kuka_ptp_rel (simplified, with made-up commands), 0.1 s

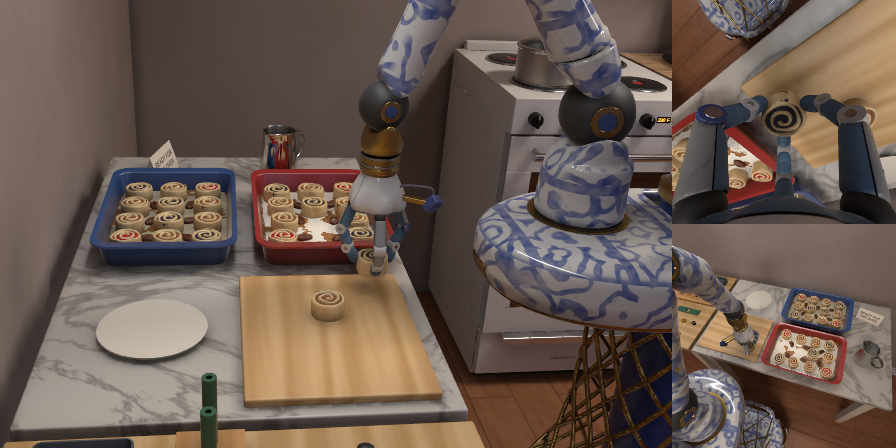R joints 8 25 8 133 -8 23 -20, 389 -3 66, -1 0 -100, 89 46 -1, 43, tips 0 -29 146, 25 15 146, -25 15 146. Torso joints 551. Base. Camera 626 1088 631, -14 -90 -41, -99 14 5

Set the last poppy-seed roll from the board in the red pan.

PTP_REL {A1 3.95, A2 -1.22, A3 0.31, A4 -1.86, A5 0.69, A6 3.05, A7 -4.37}
GRIP(39.3)
